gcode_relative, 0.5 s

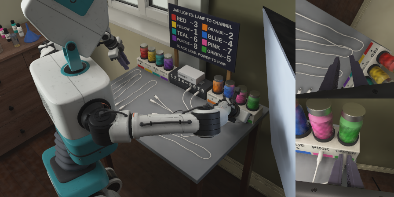R 717 -229 825, 70 15 -70, 21 -98 0, 11. L 464 426 891, 39 4 -92, 61 74 29, 26. Base. Camera -150 -904 1801, 37 69 -62, 84 -54 -9

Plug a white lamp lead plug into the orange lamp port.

T1 G91 G1 X-2.3 Y-0.1 Z2.8 A0.0 B0.0 C0.0 S25.7
